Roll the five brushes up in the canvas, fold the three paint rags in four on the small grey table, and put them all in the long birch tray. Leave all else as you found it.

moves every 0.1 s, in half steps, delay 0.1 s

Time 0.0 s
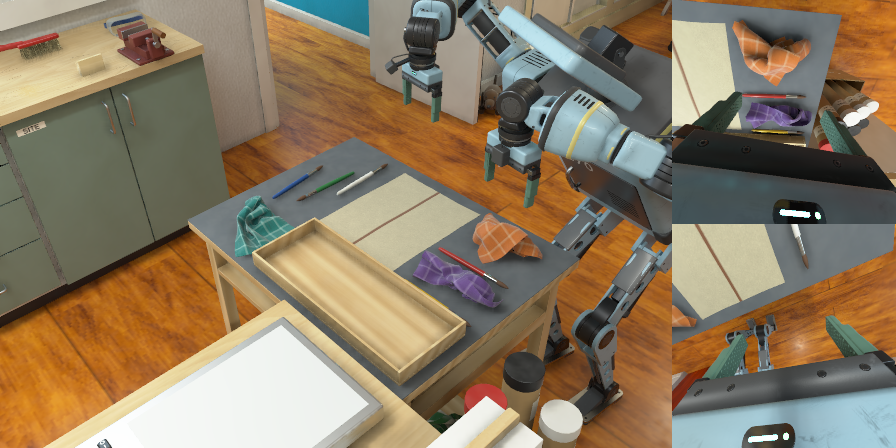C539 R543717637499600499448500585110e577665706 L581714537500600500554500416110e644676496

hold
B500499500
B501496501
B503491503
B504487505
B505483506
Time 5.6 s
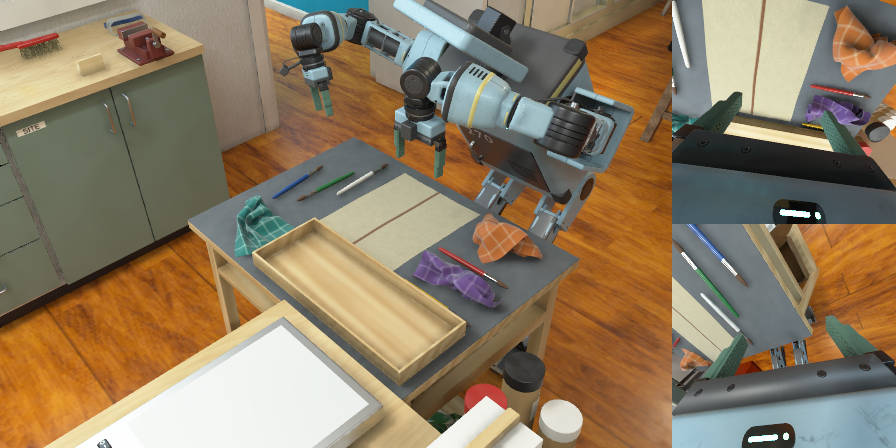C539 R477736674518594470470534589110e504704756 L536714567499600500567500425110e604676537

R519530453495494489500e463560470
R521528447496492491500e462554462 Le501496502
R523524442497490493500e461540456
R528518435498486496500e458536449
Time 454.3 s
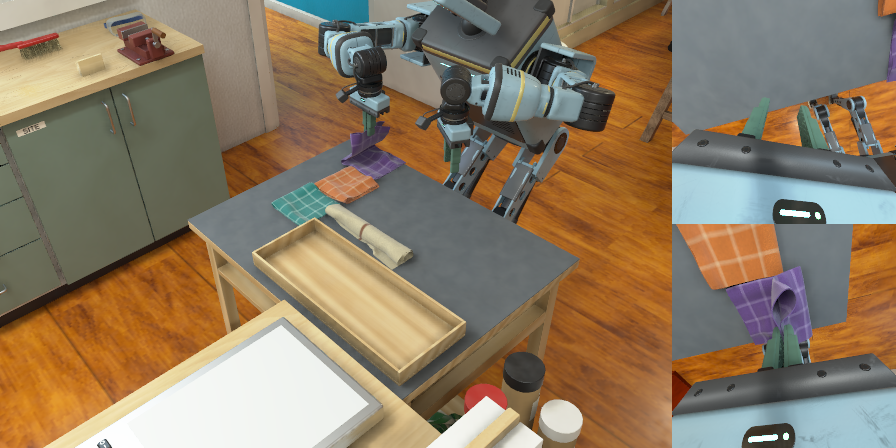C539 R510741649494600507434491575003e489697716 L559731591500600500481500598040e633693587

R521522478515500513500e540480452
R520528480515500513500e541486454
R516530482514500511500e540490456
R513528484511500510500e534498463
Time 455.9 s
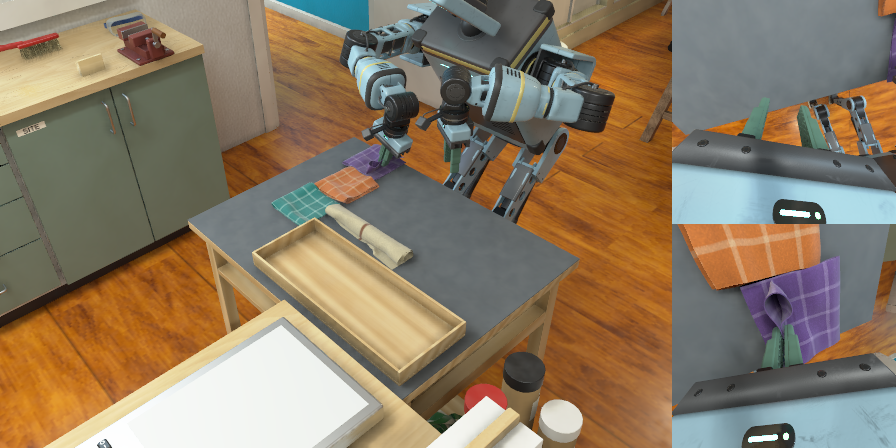C539 R518758640477594527438465571017e505700698 L558731591500600500481500598040e633692587

R506496493
R509496490
R508498488
R510498487
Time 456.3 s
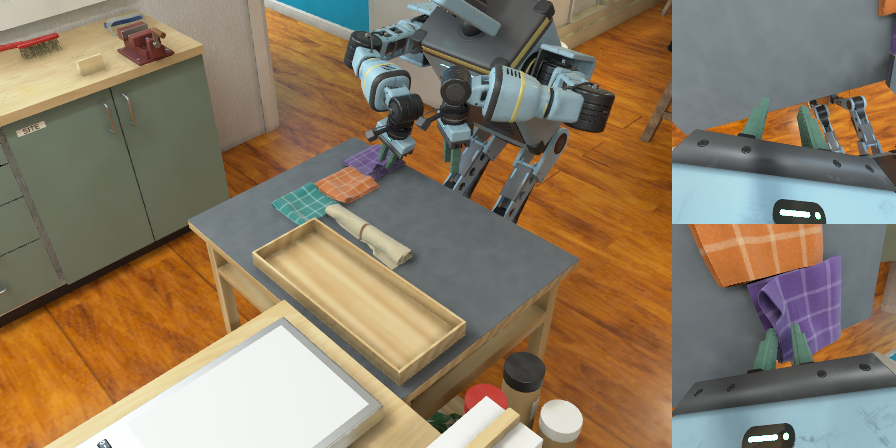C539 R519758639475593528439463570020e507700696 L558731591500600500481500598040e633692587

R510500489501498502503
R510498489
R510496489500500500500
R510488489
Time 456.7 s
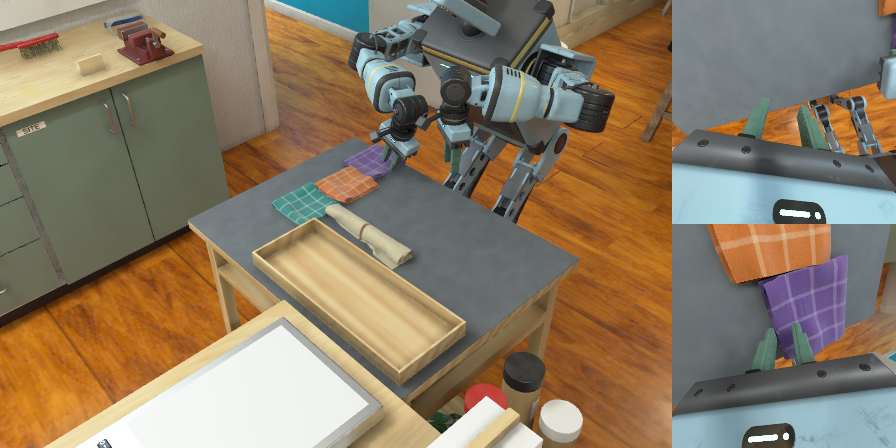C539 R522757637475593528439462569023e510700694 L558731591500600500481500598040e633692587

R509480490e509506492
R506484493e502518495
Re497524497 Le500502500
Re497524497
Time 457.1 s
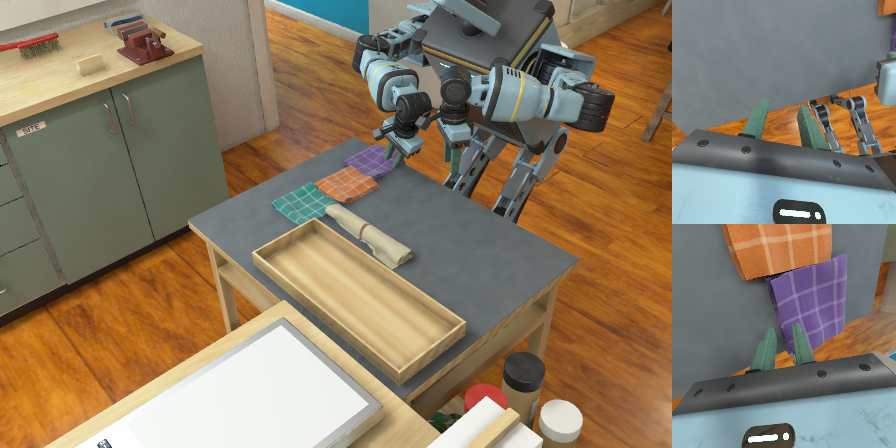C539 R524754635475593528439463570023e512702692 L559731591499600500481500598040e633693587

R502490499
R505474496
R503460501497500497500
R498452510492500492500e479466522
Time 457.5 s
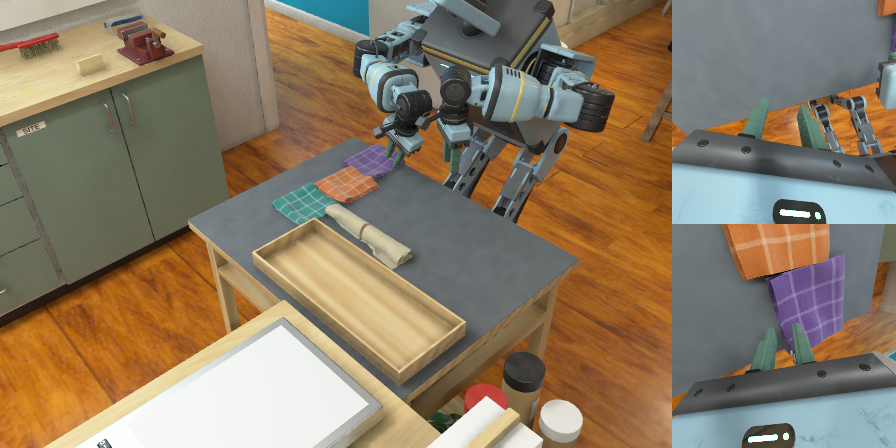C539 R524752634475593528439462570023e512703692 L558731591500600500481500598040e633692587

R492448517487500490500e468450536
R490446522484500487500e462440547
R490452522485500485500e464440553
R491460519487500486500e470458546
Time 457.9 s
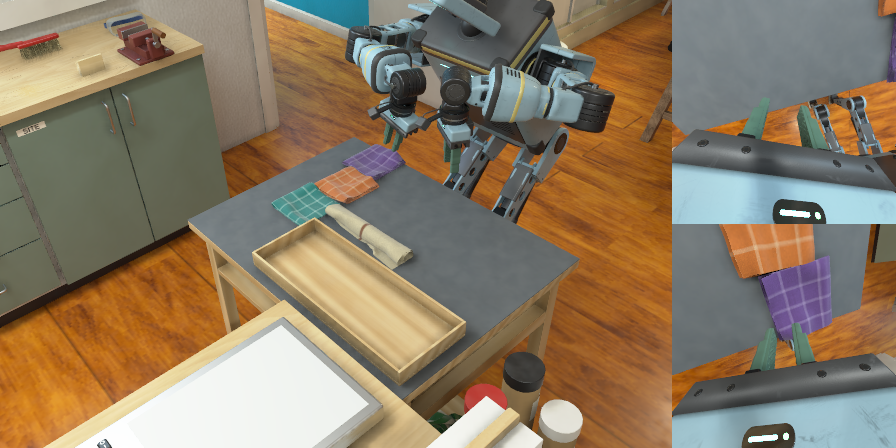C539 R523741637482596520436473572023e506694699 L558731591500600500481500598040e633693587

R495474513492502491500
hold
hold
hold
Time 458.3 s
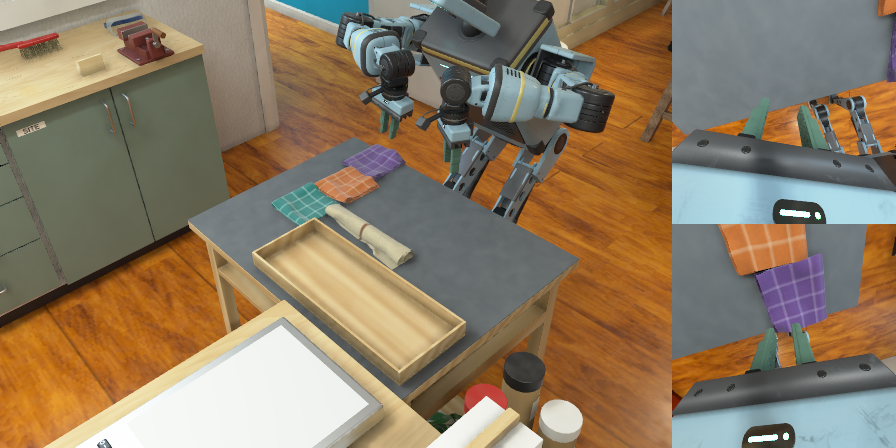C539 R521735640489598513435483574023e501688705 L558731591500600500481500598040e633693587

R498500501500498500503 L499500503
R491498510498492501500 L493500509500498500500
R484494522497486499503 L487500516500496500500
R476490535497482497500 L480502524499494498500
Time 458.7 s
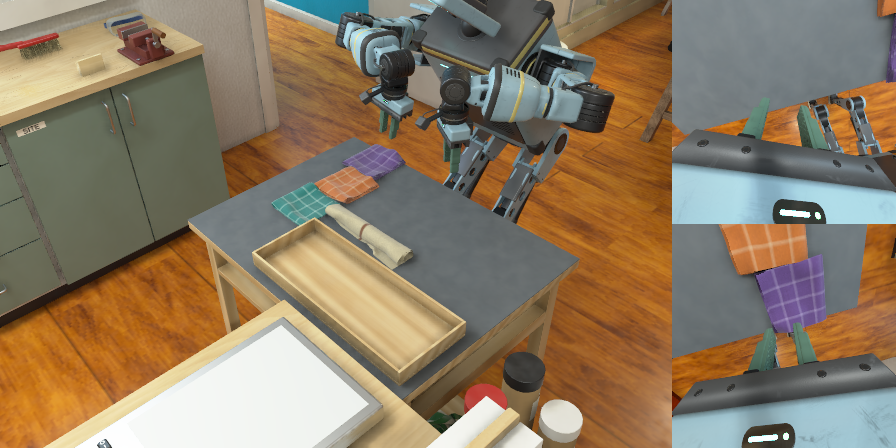C539 R521735641488598513433483573026e500688706 L558731591499600500480500598040e633692587

R472490541497478497500 L476502530500492500500
R467488545497472497500 L471502534500490500500e471486508
R464486548498470496503 L470502537500490500500
R460486554497468497500 L467500540500490500500
